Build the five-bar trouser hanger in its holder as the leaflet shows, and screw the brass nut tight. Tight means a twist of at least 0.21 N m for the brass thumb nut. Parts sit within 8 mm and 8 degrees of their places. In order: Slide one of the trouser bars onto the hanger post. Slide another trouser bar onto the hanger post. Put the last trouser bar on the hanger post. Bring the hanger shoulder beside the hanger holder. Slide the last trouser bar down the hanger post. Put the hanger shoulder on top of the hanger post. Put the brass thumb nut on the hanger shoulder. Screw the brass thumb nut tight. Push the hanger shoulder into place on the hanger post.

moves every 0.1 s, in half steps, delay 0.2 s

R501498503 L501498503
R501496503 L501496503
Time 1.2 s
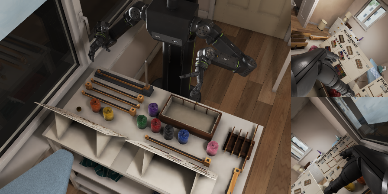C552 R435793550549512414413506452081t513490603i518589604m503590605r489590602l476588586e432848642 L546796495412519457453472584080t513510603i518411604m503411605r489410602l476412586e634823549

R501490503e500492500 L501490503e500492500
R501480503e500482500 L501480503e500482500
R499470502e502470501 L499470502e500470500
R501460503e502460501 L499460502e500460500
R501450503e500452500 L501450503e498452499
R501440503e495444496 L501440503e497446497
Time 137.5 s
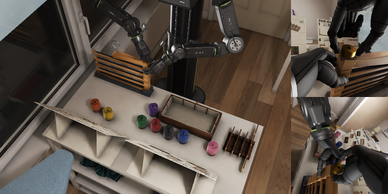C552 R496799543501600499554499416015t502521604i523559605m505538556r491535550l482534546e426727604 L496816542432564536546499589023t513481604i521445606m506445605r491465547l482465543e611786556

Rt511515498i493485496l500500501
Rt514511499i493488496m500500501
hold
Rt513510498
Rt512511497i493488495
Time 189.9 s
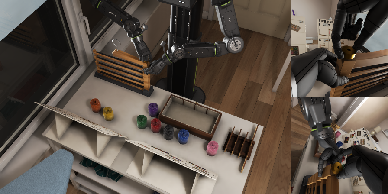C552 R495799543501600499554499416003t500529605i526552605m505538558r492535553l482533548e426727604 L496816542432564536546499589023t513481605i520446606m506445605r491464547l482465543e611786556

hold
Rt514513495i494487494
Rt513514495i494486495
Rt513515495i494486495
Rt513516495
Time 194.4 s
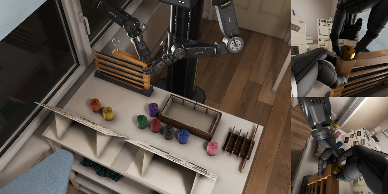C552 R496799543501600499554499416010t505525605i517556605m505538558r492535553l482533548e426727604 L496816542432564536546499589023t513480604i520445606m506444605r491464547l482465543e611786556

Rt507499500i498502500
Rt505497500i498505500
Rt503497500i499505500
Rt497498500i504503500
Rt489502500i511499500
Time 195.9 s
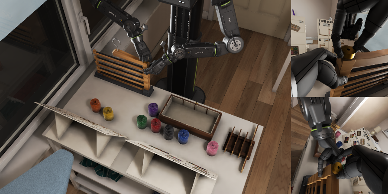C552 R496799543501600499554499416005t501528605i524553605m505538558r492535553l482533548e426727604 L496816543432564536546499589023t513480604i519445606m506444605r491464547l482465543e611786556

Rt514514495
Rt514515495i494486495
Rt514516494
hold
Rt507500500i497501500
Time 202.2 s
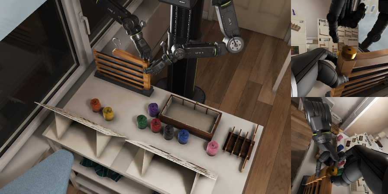C552 R496794543500600500562500421025t513514604i513565605m505537562r492534556l482533550e427719603 L496816542432564536546499589021t513479604i520446606m507445605r491464547l481465543e611786556

hold
hold
R501500503 L504502501
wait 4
Rt500497501i500504501m500500505
Rt500489501i502513501m499505521
Rt500482500i504520500m499527538
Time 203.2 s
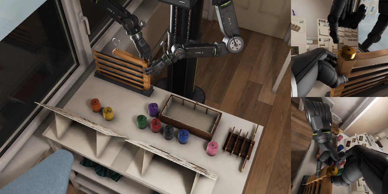C552 R495794543500600500562500422025t513513604i513565605m505537563r492534556l482533550e427719603 L496816542432564536546500589021t513479604i521446606m503445605r491464547l481465542e611786556

Rt500480498i504517499m500548536
Ri502511498m501543522
Ri503505499m500529505
Rm500513499
hold
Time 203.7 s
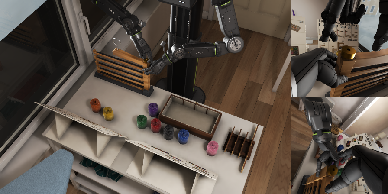C552 R495794543500600500562500422080t512491604i517588605m505581606r492534556l482533550e427719603 L496816542432564536546500589021t513479604i521446606m503445605r491464547l481465542e611786556

Rt500503501i501499501m500500499
R504504501500496500500t500511501i501493501m500493500
R504508501500492500500t500516501i501488500m500487500 Li495527487m501522489
R504510501500490500500i500488500m500487500
R502512501500490500500t500511500i500490500m500488500
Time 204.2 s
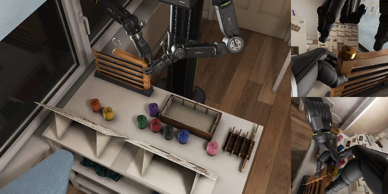C552 R496795543500600500563500423069t513500605i520580606m505582605r492534556l482533550e427719603 L496816542432564536546500589021t513479604i521446606m503445605r491464547l481465542e611786556

R501512503500490500500t500507500i500489500m500488500
R503512503500490500500t500507500i500489500m500489500
R503512503500492500500t500506500i500496500m500495500
R503512503500494500500t500504500i500497500m500497500
R503512503t500501500i500498500
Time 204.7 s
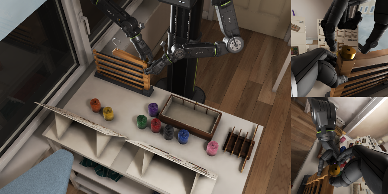C552 R496797543500600500569500427041t513512605i520565605m505565605r492534556l482533550e428719601 L496816542432564536546500589021t513479604i520446606m504445605r491464547l481465542e611786556

R501510503t501509499i499493499m500494499r500500498l500500499
R501508503t500500499i500499500m501500500r500500499l500500501
Rt500499500m501500500r499500500
Rt500497500r500500501
hold
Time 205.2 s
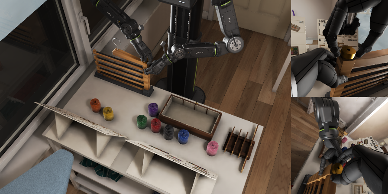C552 R496800543500600500570500429031t513518604i520561605m505562605r492534555l482533550e428720601 L496816542432564536546500589021t513479604i520446606m504445605r491464547l481465542e611786556

hold
Rt500503500i500495500m499497500
Rt500504501m499496501
Rt500504500i500494499m500496500
Rt500504500i500494500m500495500
Rt500505500i500495500m500495500 Lt505457476m500521489
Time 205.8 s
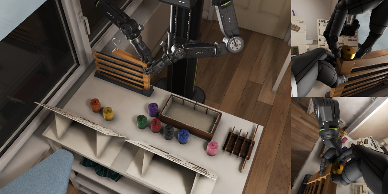C552 R496800543500600500570500428028t513518605i520558605m505559605r492534556l482533550e428720601 L496816542432564536546500589021t513479604i520446606m504445605r491464547l481465542e611786556

Ri500501500m500499500
Rt500502500
R501500503t500507498i499495499m500495498r500500499l500500499 Lm498519491
Rt501516495i499489497m500490496r500500498l500500498
Rt502524491i498485496m499486494r500500497 Lm496518492
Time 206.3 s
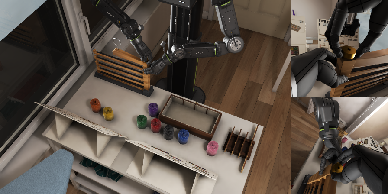C552 R496800543500600500570500429023t513522605i520556605m505559606r492534555l482533550e428720601 L496816542432564536546499589021t513480604i520446606m508445605r491464547l481465542e611786556

R502500501499504502500i498487496l501500498 Lm495516493
R501500503500518500500m499486495r500500498l501500498
R501500503500532500500r500500498 Lm497519490
R499500502500544500500m500485494r500500498l500500498
R498500499499548502500
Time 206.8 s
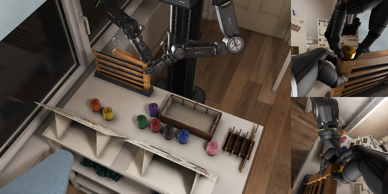C552 R496800543500600500562500421020t511523604i520553605m505559606r492534552l483533547e427723602 L496816542432564536546500589021t512479604i520445606m505445606r491464547l481465542e611786556

R496500499499550502500t506523492r500500498l500500498 Lm501522488
R496500499500550500500e504534500
R496500500500550500500t508522492m497482493r500500498l500501498
R496498500500550500500
R495500502499550502500t508523492i498490497m497483494r500501498 Lm500521489
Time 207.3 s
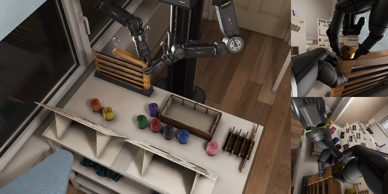C552 R496800543501600500535500406021t510523604i520553605m507560606r492534549l482534545e427732604 L496816542432564536546500589021t513479604i520445606m504445605r491464547l481465542e611786556

R497498503499550502500m499483493l500501499 L503500503
R499498502499548502500i498487496m500488495
R499500502500548500500
R499500502500548500500r499501500e521514474
R499498504502548501500e524500466
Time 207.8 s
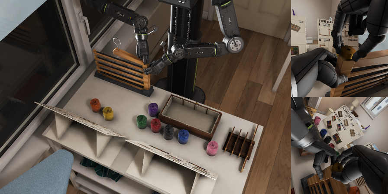C552 R495800543500600499500499400019t513523604i522554606m504556605r492534547l482535543e430738601 L496816542432564536546499589021t513479604i520445606m505445605r491464547l481465542e611786556

R499498504501548503500e530484456
R499500502501548503500e534456444
R499500502501550503500t508522492i495487495r500501499e545424432
R497500503501546503500e549410433
R494498504501532503500t512522492m501486494
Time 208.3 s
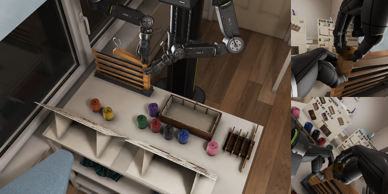C552 R496800543501600500467500406018t508524604i523552605m504557606r491535547l482535543e436733592 L496816542432564536546499589021t513479604i520446606m505445605r491464547l481465542e611787556

R492498503
hold
Rt514522492i494488495
hold
R499498504500500500500
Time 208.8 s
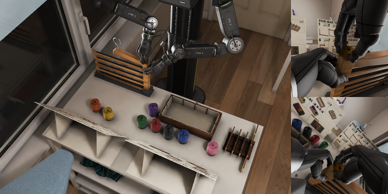C552 R496800543500600500455500411018t509525604i524552605m505558606r491536547l482535543e440725586 L496816542432564536546499589021t513479604i520445606m505445605r491464547l481465542e611787556

Rt514522491i493487494
hold
hold
Rt511523491i495485494m499482493
Rt493511496i498491497m499488496 Lt504457476m499520490
Ri500493498
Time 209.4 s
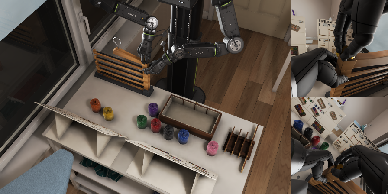C552 R497800542501600499456500410000t523540598i519547603m506553604r491536547l482535543e441726586 L496816543432564536546499589021t513480604i520446606m505446605r491464547l481465542e611787556

Ri500492498m499489496
Rt493506498i499491497 Lm504523487
R493500508502502501500t492500501i499496499m499493497r500500501l500500501
R490500509502504501500t492486504i500508501m499503499r500499503l501498502e503488497
Rt491476505i501517502m500511500r500498507l501497505e503486497 Lt503456476m501520490
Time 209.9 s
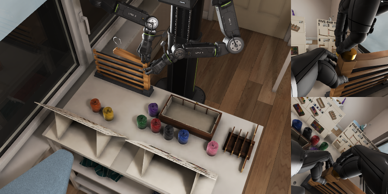C552 R497799542501600500455500411000t524541599i519546604m506552605r491536547l482535543e441725586 L496816543432564536547500588021t513481604i520447606m502446605r491464547l481465542e611787556

R490502509t490474504i501516501m500512500r500499505l501498505
Rt489473504m500509501
Rt487477502r500500502l500500502
Rt491492500 Lm501521488
Rt497503500r500500502l500500501
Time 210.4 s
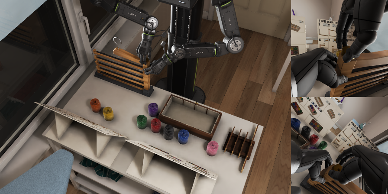C552 R495800543500600500453500412037t516514604i520563605m505563605r492534553l482533549e441724586 L496816543432564536546500589021t512480604i520447606m502446605r491464547l481465542e611786556

R503498503499500502500t501507500 Lm500520489
R501498503r500500501 Lm497517492
R501498503500478500500e493482508 Lm496515493
R504500501500444500500e479466522
R504498500500414500500 Lm497518492
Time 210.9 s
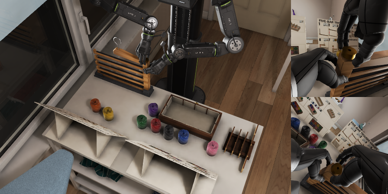C552 R495800543500600500454500411037t512514604i520563605m505564605r492534555l482532550e441723586 L496816543432564536546499589021t512480604i520447606m508446605r491464547l481465542e611787556

R504498501500398500500e459454546
R501498503500394500500 Li497526488m498519491
R500498504501392498500e466468545 Lm500520489
R500498504501392498500e479468533 Lm502522488
R503498503499392497500
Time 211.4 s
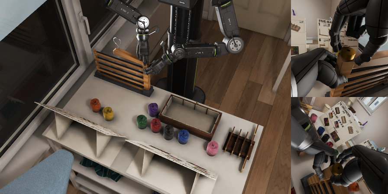C552 R496800543499600501515501401036t512515604i520563605m505564605r492534555l482532550e434714594 L496815543432564536546499589021t511480604i518446606m501446605r491464547l481465542e611787556

R503496499497414497500 Lm500520489
R501494496m500499500
R499494497498478499500
Rt496502500 Lm499520490
R500498500500498500500t495503500
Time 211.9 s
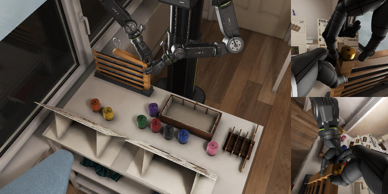C552 R496800543500600500569500427037t516514604i520563605m505564605r492534555l482532550e437705593 L496816542432564536546499589021t512480604i518446606m506446605r491464547l481465542e611787556

Rt498501500
Lm504523487
hold
R504498501
R505498504 Lm500520490
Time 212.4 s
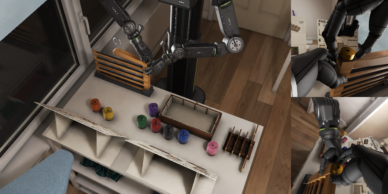C552 R496800543500600500570500429035t512515604i520563605m505563605r492534555l482532550e438704593 L496816542432564536546500589021t511480604i518446606m504446605r491464547l481465542e612787556

hold
hold
Lm502522488
hold
hold
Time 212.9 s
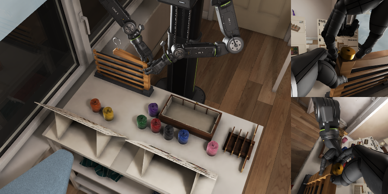C552 R496799543500600500570500429035t512515604i520563605m505563605r492534555l482532550e438704593 L496815543432564536546500589021t511480604i518446606m501446605r491464547l481465542e611787556

R501498503 Lt504457477m499519491
Rt501504500i500495500m500496500
Rm500495500 Lm497517492
Rt500504500i500495500m500495500
Rt500504500i500495500m500495500
